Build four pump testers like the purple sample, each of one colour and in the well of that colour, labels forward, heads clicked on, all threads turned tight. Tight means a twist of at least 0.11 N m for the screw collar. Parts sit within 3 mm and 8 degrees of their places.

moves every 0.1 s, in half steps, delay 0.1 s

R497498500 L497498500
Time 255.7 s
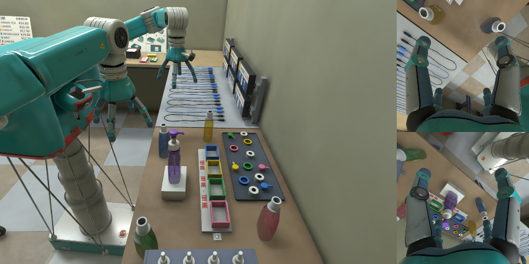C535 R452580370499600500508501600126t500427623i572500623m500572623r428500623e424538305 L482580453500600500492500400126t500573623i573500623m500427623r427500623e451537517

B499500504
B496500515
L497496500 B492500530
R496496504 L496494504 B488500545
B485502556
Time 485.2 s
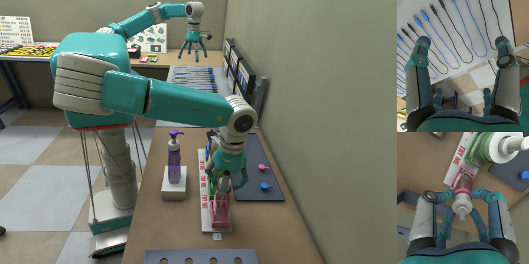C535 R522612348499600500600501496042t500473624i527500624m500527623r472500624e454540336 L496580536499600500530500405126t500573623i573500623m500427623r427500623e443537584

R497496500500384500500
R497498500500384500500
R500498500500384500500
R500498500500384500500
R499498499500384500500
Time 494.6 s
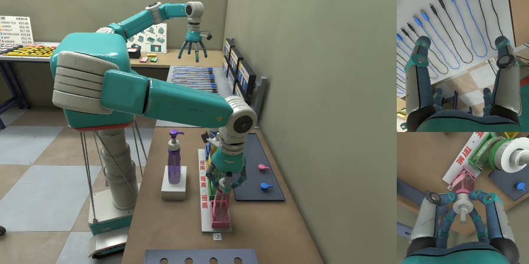C535 R522612348499600501600501493031t500478624i522500624m500522624r478500624e454539336 L496580536499600500530500405126t500573623i573500623m500427623r427500623e443537584

Rt500515493i478500489m500479490r520500489
R497498500500516500500t500514493m500481490
R497498500500544500500i480500490m500481491
R500496500500570500500
R500498500500590500500t500513494
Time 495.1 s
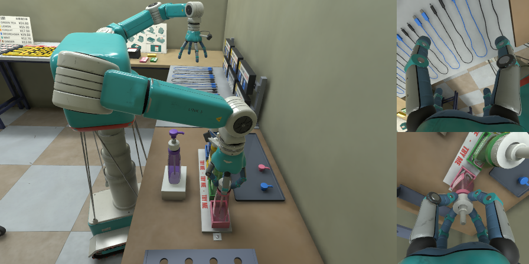C535 R522613348499600500596501470028t500480623i520500623m500521623r480500623e454540336 L496580536499600500530500405126t500573623i573500623m500427623r427500623e443537584

R499498499500598500500
R497498500500602500500
R497498500500602500500
R500498500500602500500
R500498500499594499500
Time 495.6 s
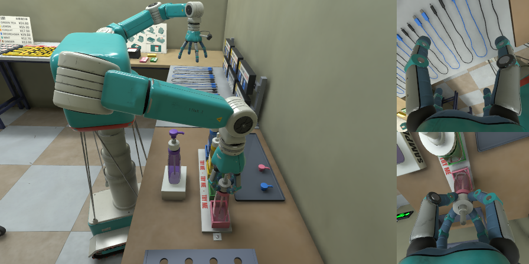C535 R522613348499600501534501406028t500480623i520500623m500521623r479500623e454540336 L496580536499600500530500405126t500573623i573500623m500427623r427500623e443537584

R499498499499584499500
R499498499501560499500
R499498499501528499500
R499498499500508500500
hold
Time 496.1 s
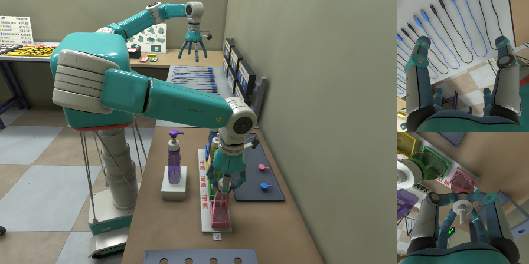C535 R522613348499600501482501402027t500480623i520500623m500520623r480500623e454539336 L496580536499600500530500405126t500573623i573500623m500427623r427500623e443537584

hold
R497498500500518500500
R499498501500536500500
R500498500500542500500
R499498499500540500500
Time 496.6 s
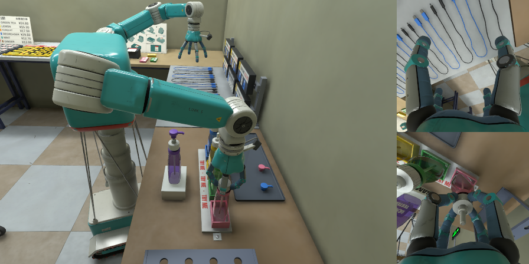C535 R522613348499600501466500406027t500480623i520500623m500520623r480500623e454539336 L496580536499600500530500405126t500573623i573500623m500427623r427500623e443537584

R499498499500526500500
hold
hold
R497498500500486500500
R499498501500468500500
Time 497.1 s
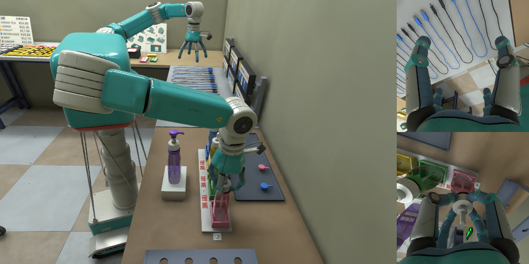C535 R522613348499600501455500410027t500480623i520500623m500520623r480500623e454539336 L496580536499600500530500405126t500573623i573500623m500427623r427500623e443537584

R500498500500460500500
R499496499500462500500
R499496499500476500500
hold
hold
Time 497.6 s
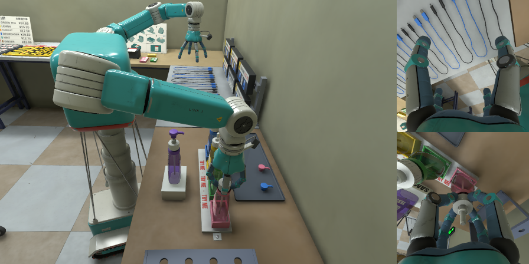C535 R522613348499600500484500401027t500480623i520500623m500520623r480500623e454539336 L496580536499600500530500405126t500573623i573500623m500427623r427500623e443537584

Rt500510496i485500494m500486494r514500494
Rt500503498i495500498m500495498r505500498
Rt500499500i501500500m500501500r499500500
R497498500t500498500i502500500m500502500r498500500
Rt500497500i503500500m500503500r497500500
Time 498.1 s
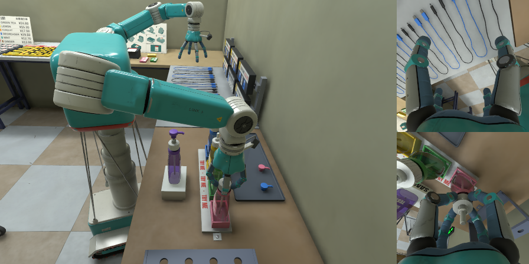C535 R522613348499600500483500401031t500478623i522500623m500522623r478500623e454539336 L496580536499600500530500405126t500573623i573500623m500427623r427500623e443537584

Rt500496500i504500500m500504500r496500500
Rt500494500i507500500m500506500r494500500
hold
hold
hold
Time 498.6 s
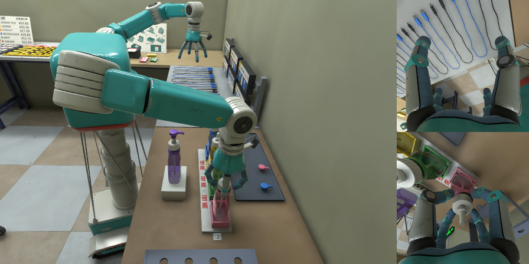C535 R522613348499600500483500401044t500471623i529500623m500528623r472500623e454539336 L496580536499600500530500405126t500573623i573500623m500427623r427500623e443537584

R500492500m500501500
R500466500
R500436500501496499500
R501426501501486499500
R508434509500478500500
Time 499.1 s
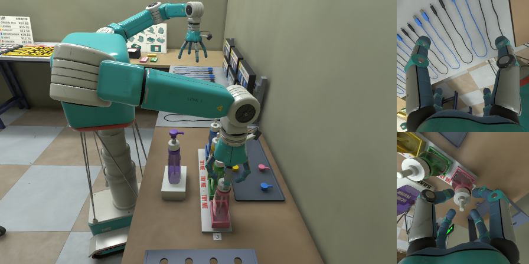C535 R522602348500600501488501401045t500471623i529500623m500529623r471500623e452536337 L496580536499600500530500405126t500573623i573500623m500427623r427500623e443537584

R536456527500472500500
R563482545500468500500e576612488
R576510550500466500500e593618507
R575530553500464500500
R568554551500460500500
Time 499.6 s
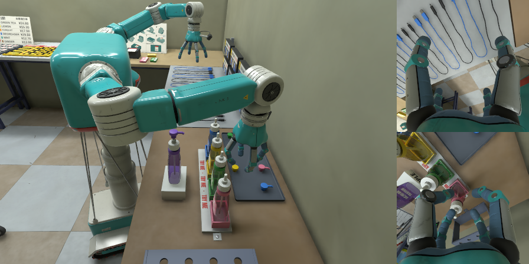C535 R539600359499600501519501402045t500471623i529500623m500529623r471500623e470559338 L496580536499600500530500405126t500573623i573500623m500427623r427500623e443537584

R564578550499456499500
R566590548499454499500
R569592548500454500500
R566590548499454499500
R563586545499456499500
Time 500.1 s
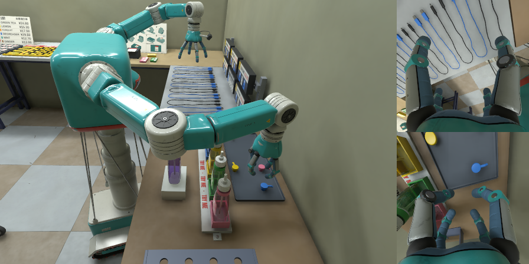C535 R558624373499600500558501419045t500471623i529500623m500529623r471500623e488577353 L496580536499600500530500405126t500573623i573500623m500427623r427500623e443537584

R548564535499466499500
R532542523500476497500
R515518511500488497500
R501504501
R497498500500500500500
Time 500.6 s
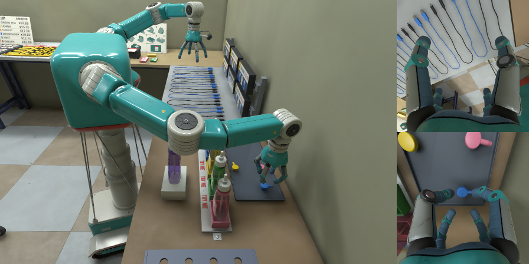C535 R566634378500600500572500431045t500471623i529500623m500529623r471500623e495582363 L496580536499600500530500405126t500573623i573500623m500427623r427500623e443537584

hold
R499500499t500503500i496500500m500497500r503500500
R499514499t500503499i494500498m500495498r505500498
R496532498t500503500i497500500m500497500r503500500
R496538498t500504499i494500498m500494498r506500498
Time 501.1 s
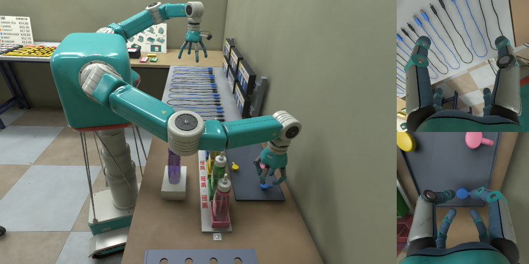C535 R566638378500600500572500431038t500474623i525500622m500526622r474500622e495584363 L496580536499600500530500405126t500573623i573500623m500427623r427500623e443537584

R497532500t500500501i500500501m500500501r500500501
R499528501t500504499i493500498m500494499r506500499
R496532501t500499501i502500501m500502501r498500501
R500518497
hold
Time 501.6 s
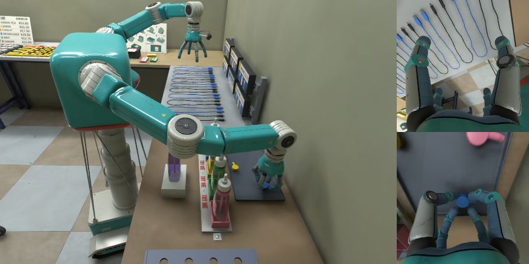C535 R566644378501600500572499431035t500476623i523500623m500524622r476500623e494587364 L496580537500600500530500405126t500573623i573500623m500427623r427500623e443537584

R497510503
hold
R497504503i501500500
R496484504
R498462504
R503444500
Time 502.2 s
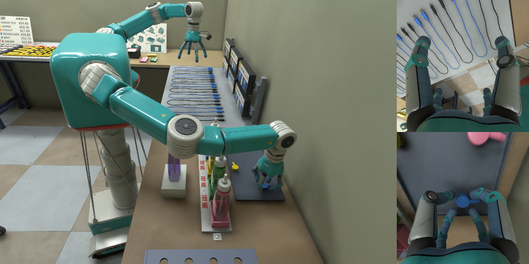C535 R565643378500600500572500431037t500475623i526500623m500525623r475500623e495586364 L496580536499600500530500405126t500573623i573500623m500427623r427500623e443537584

R497444500
R494466500
R499488499
hold
hold
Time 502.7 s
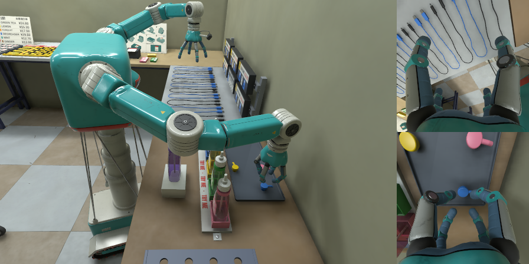C535 R566634378500600500572500431037t500475623i526500623m500525623r475500623e495582363 L496580536499600500530500405126t500573623i573500623m500427623r427500623e443537584

R499516499
R500536500
R500540500
R500534500e500510506
R497530500501500499500
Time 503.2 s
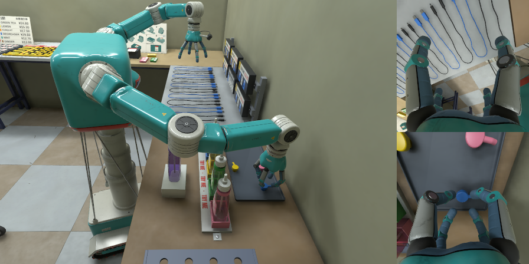C535 R566641378500600500572500431037t500475623i526500623m500525623r475500623e495585364 L496580536499600500530500405126t500573623i573500623m500427623r427500623e443537584

R497524500
R499516499
hold
hold
hold
